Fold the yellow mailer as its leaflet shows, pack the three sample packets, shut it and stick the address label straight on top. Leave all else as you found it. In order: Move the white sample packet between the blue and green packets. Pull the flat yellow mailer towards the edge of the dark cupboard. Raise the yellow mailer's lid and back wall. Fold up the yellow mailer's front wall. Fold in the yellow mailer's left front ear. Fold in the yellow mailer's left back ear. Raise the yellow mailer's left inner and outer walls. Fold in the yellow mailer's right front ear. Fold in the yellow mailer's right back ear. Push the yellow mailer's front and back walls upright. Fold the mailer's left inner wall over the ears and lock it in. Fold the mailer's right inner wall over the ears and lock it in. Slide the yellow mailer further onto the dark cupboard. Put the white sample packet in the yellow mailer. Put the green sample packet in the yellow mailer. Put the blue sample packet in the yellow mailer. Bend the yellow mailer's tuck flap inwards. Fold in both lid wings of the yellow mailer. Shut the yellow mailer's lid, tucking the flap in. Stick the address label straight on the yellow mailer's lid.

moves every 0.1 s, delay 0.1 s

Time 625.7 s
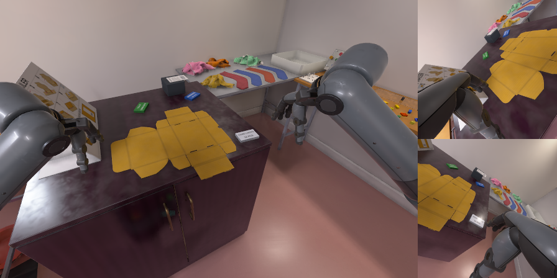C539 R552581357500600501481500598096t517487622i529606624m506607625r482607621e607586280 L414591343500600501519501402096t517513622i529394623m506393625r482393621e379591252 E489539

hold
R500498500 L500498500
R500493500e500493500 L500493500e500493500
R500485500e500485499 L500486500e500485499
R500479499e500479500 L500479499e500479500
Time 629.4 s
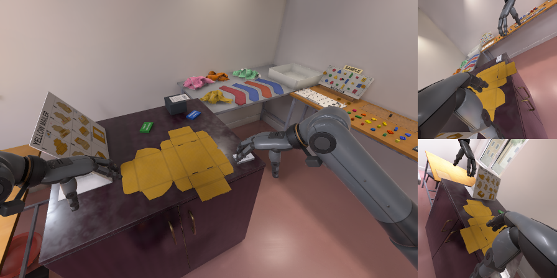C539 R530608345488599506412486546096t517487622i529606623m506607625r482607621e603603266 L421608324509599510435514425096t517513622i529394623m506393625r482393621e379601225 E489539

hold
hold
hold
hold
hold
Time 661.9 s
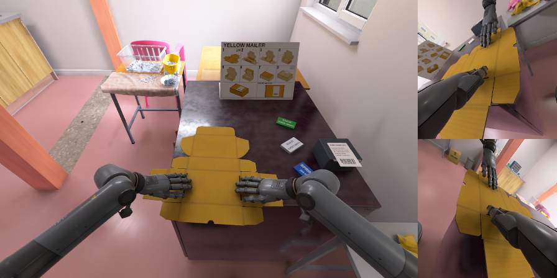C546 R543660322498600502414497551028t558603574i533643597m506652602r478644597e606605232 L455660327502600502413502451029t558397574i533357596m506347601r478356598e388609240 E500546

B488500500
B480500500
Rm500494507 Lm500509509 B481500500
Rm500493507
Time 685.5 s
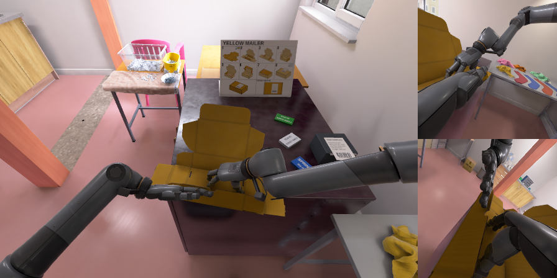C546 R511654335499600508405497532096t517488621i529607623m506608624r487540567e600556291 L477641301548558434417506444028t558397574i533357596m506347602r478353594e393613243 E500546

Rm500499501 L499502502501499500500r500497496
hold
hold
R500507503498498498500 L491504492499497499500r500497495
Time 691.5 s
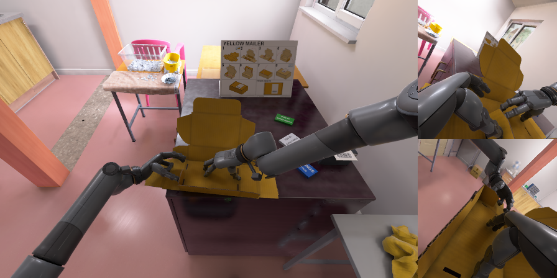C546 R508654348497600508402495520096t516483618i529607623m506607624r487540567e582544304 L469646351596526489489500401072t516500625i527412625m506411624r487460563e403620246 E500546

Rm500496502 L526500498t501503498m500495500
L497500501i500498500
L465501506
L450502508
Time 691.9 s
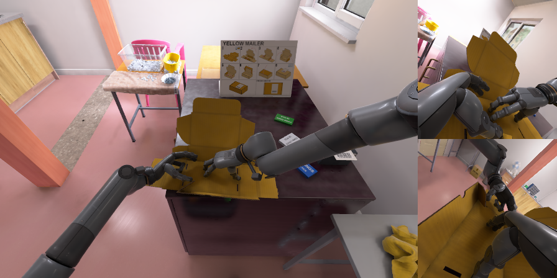C546 R508654348497600508402495520096t516483619i529607623m506608625r487540567e581544304 L476645350596526490489500401079t517501623i528406625m506405624r487460567e404621246 E500546

Rt501500500 L448502508
Rm500495501 L449502508
L454501508t500500501
L472501506
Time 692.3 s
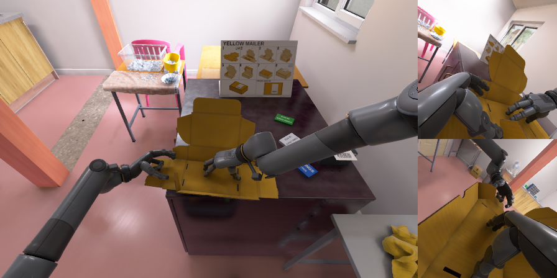C546 R508654348497600508402495520096t517483619i529607623m506607625r487540567e582544304 L455646353596526490490500401081t517502623i528405625m506405624r487460567e400618246 E500546

L491501503
hold
Rt500500501m500496502
hold
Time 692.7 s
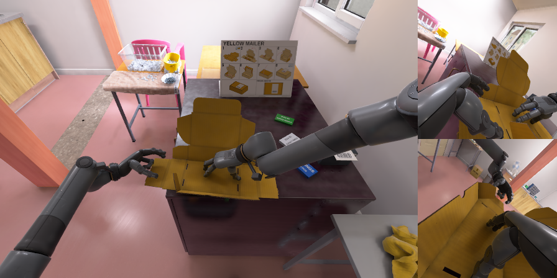C546 R508654348497600508402495520096t517483618i529607623m506607624r487540567e581544304 L447646354596526490489500401081t517502624i528405625m506405624r487460567e399617248 E500546

hold
hold
L500502502
Rt499501500
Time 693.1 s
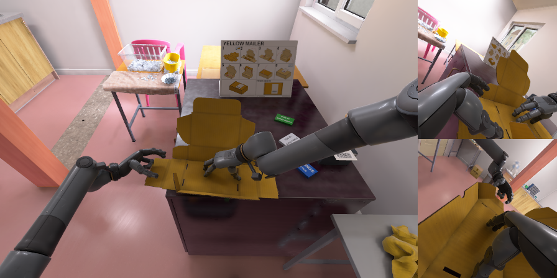C546 R508654348497600508402495520096t517482619i529607623m506607625r487540567e581544304 L447646354596526490489500401081t517502624i528405625m506405624r487460567e399617248 E500546

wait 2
Rt500501500
hold
L501500505497500501500
L502500516491500501500
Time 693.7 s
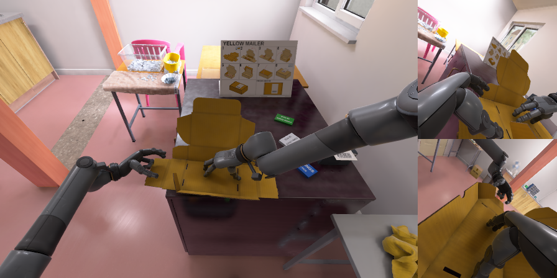C546 R508654348497600508402495520096t516483619i529607623m506607625r487540567e581544304 L447646354596526490489500401081t517502624i528405625m506405624r487460567e399617248 E500546

L502499527485500502500
Rm500495501 L502499531483500503500
L503499530483500503500
L505499528484500502500e501484535
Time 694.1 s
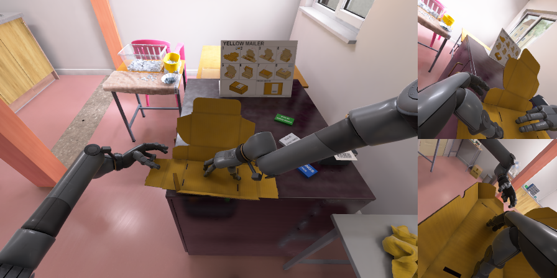C546 R508654348497600508402495520096t516483619i529607623m506607625r487540567e582544304 L448645363595525484489481402081t517502624i528405625m506405624r487460567e398613259 E500546

L510499522487500502500
L520500511492500501500
L526502499
L522502488503500500500
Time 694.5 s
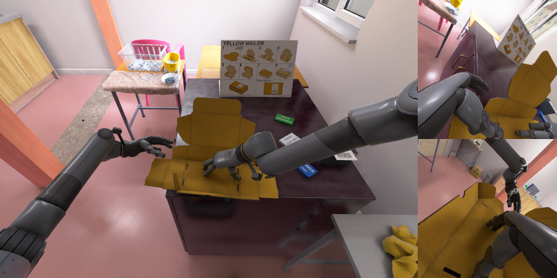C546 R508654348497600508402495520096t516483618i529607623m506607624r487540567e581544304 L454644372595524479489462408081t517502624i528405625m506405624r487460567e400608271 E500546

L514503481508500500500
L505504476511500499500
L502505473513500498500
L506504473514500498500
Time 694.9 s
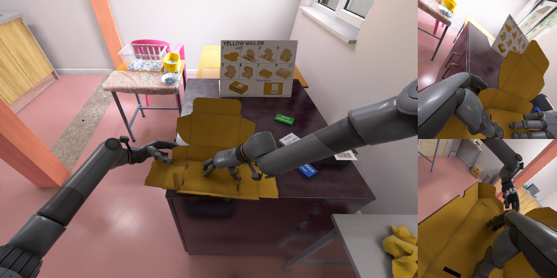C546 R508654348497600508402495520096t516483618i529607623m506607624r487540567e581544304 L460645364595526482489472405081t517502624i528404625m506405624r487460567e399612262 E500546

Rm500496502 L512502476514500498500
L518501481513501498500i500503500
L524500485511501498500i500503501
L528499491507500498500
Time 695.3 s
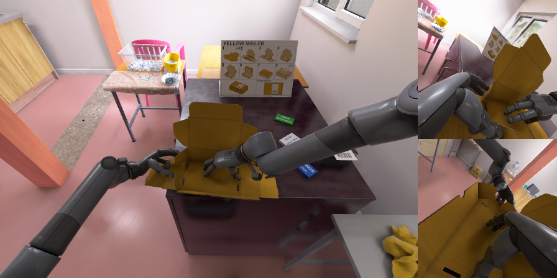C546 R508654348497600508402495520096t516483618i529607623m506607625r487540567e582544304 L464646353596527488489493401081t517502624i528404624m506405624r487460567e401618249 E500546

L530500495503501499500i500503501
L531500497t500499500e505502503
L521500500i500500499m500501500
L493500503t500495501i500501500m500503500r500500498
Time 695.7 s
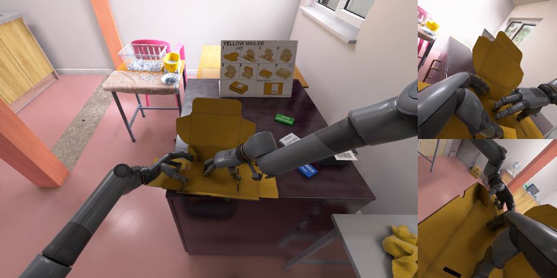C546 R508654348497600508402495520096t516483618i529607623m506607625r487540567e581544304 L477646350596526489488500401080t517502624i528406625m506405624r487460567e404620246 E500546

L467500505t500492501i500502500m500504500r500500497
R502507501 L456501506t500495500m500502500r500500497
L455501507t500499499i500501500m500499500r500500497
L457500507t499505499i500498500m500497500r500500499
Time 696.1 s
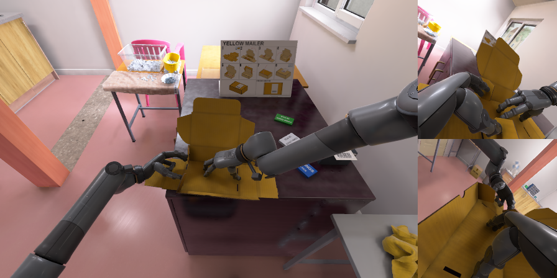C546 R508654348497600508402495520096t516483619i529607623m506607625r487540567e581544304 L467645351596526489488500401070t517495625i528408625m506409624r487460564e402619246 E500546

L457499507t499507499i500497499m500497500r500500503
L457499507i500497500r500500504
L462500506m500499500
Rm500495501 L479501504t500501500
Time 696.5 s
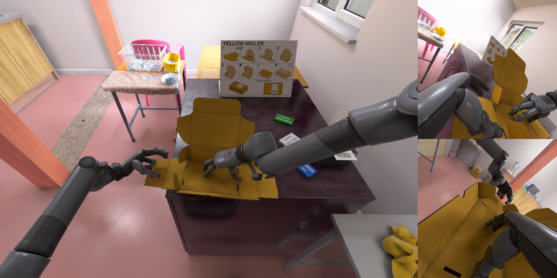C546 R508654348497600508402495520096t516483619i529607623m506607625r487540567e581544304 L447645353596526489488500401079t517501623i528406625m506406624r487460566e398616248 E500546

L495501502
hold
Rt501500500
L500501501500499500500
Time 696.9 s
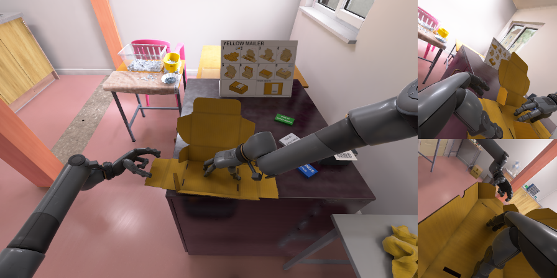C546 R508654348497600508402495520096t516483618i529607623m506607624r487540567e581544304 L442645354596526489488500401080t516502623i528405625m506405624r487460567e397616249 E500546

hold
hold
hold
hold
hold
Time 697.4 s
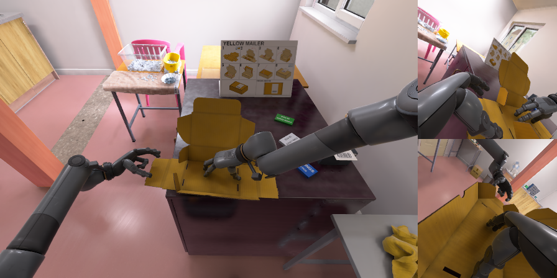C546 R508654348497600508402495520096t517483619i529607623m506607624r487540567e581544304 L442645354596526489489500401080t516502623i528405625m506405624r487460567e397616248 E500546

Rt500501501
Rm500496502
hold
L500501501t500501500i500499500m500498500
L495505494501494501500t500507500i501493500m500493500
Rt500501500 L488510485502487501500i501494500m500493500e497503464
L484513480503484501500
L485515481504485502500
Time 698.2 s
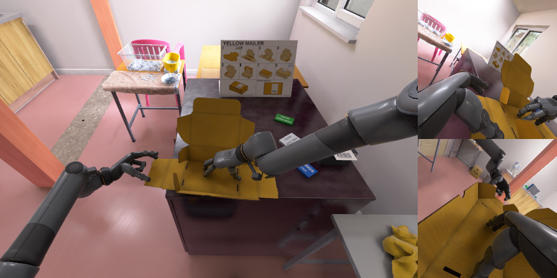C546 R508654348497600508402495520096t517483619i529607623m506607625r487540567e581544304 L439647351596527499499502400092t516508623i529398625m506400624r487460567e397616240 E500546

R502508501t499500500 L488518484505489502500
L491521486505494502500
L494524489505499503500
L496527492505503504500
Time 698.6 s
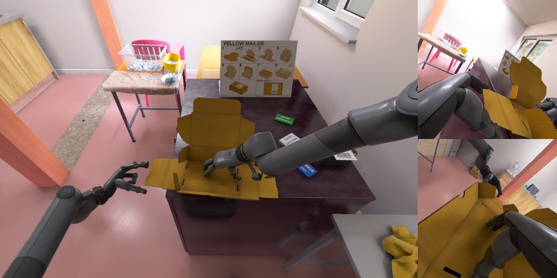C546 R508654348497600508402495520096t516483619i529607623m506607625r487540567e581544304 L433654344594530518516509402094t516509623i529398625m506398624r487460567e401619227 E500546

L499528493506505504500
Rm500496501 L502526493506506504500
L510515492506507505500
Rt500501500 L518503492506508505500
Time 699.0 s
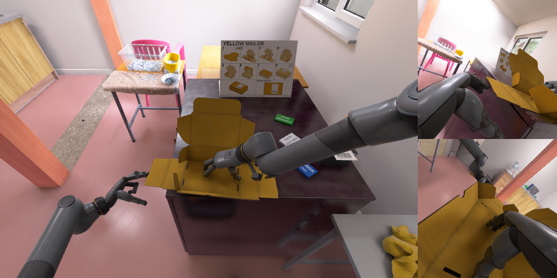C546 R508654348497600508402495520096t516482618i529607623m506607625r487540567e581544304 L433666339593534515509519402094t516509623i529399625m506398624r487460567e406622229 E500546

L513492495507509506500
L503483500509510507500
L497479503510511507500
L497478505511512507500
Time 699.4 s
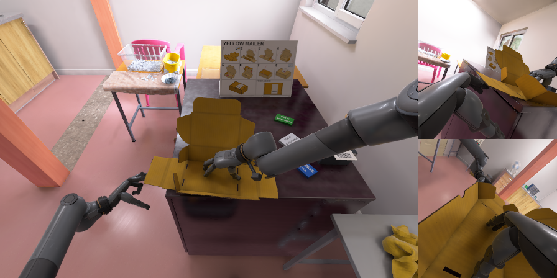C546 R508654348497600508402495520096t516483618i529607623m506607624r487540567e581544304 L438663336591541507493531405094t516509623i529399625m506398624r487460567e405622230 E500546

L498478506511512508500e486493513
Rt501500501 L499479506511512508500i500499499
L501482505511512508500
L503483505511512508500
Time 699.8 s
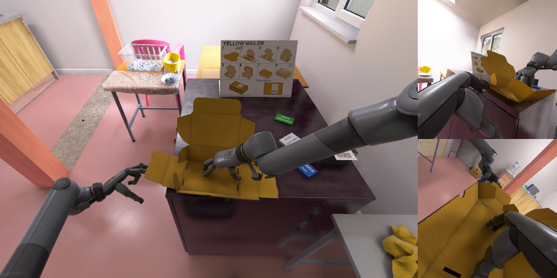C546 R508654348497600508402495520096t516483618i529607623m506607624r487540567e581544304 L437654338586552499472544415093t516509623i528399625m506398624r487460567e400619235 E500546

L506484506511512508500
L508485506511512508500i500498500
L510486506511513508500
Rt500501500m500496502 L511487505511513508500
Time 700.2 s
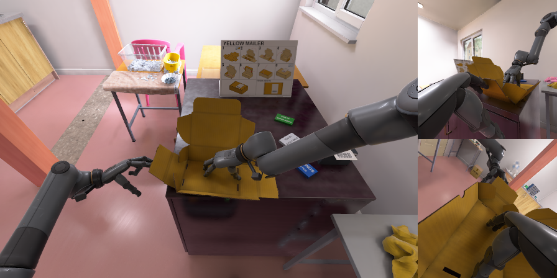C546 R508654348497600508402495520096t517482619i529607623m506607624r487540567e581544304 L439647339578563494452553430094t516509623i529398624m506398624r487460567e398617242 E500546

L513489505511512508500
L516490506511511508500
L519492506511511507500
L521493505511512507500
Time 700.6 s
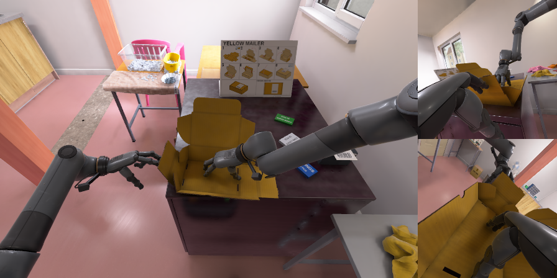C546 R508654348497600508402495520096t517482618i529607623m506607625r487540567e581544304 L444642341568573492433556450094t516509623i529398625m506398624r487460567e397615249 E500546

L524495504510512508500
L526496505510511508500
L528500504509510507500i500501500
L530504503507508506500
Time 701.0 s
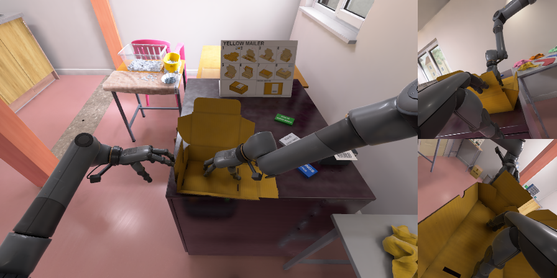C546 R508654348497600508402495520096t517482618i529607623m506607625r487540567e581544304 L454639343557582494420554473094t516509623i529397625m506398624r487460567e398614255 E500546

Rm500497501 L530507501505505504500
L528509500
L509501502502503502500
L485489505504505503500i500499500
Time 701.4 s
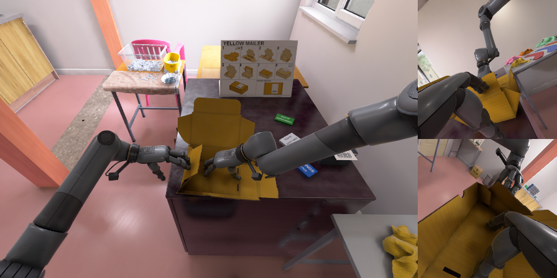C546 R508654348497600508402495520096t517482618i529607623m506607624r487540567e581544304 L466641343552585496415551483093t516509623i529399625m506400624r487460567e402615259 E500546

L471484508505506504500
L467484508505505504500
L464485509505505504500e485484508
Rm500497502 L465486509504505503500
